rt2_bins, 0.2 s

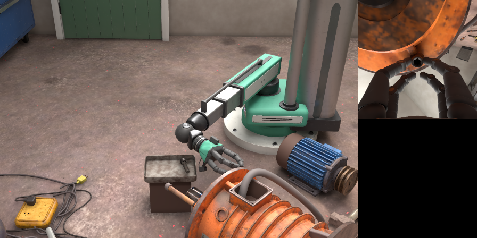R 234 762 310, -73 67 -13, -62 -72 -31, 22, tips 19 -19 147, 18 19 147, -18 12 147, -18 -11 147. Camera 349 1907 1184, 6 -86 -51, -100 -6 -1

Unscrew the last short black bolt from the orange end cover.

0 128 128 128 128 128 128 250 128 142 122 128 110 121 128 114 120 128 142 120
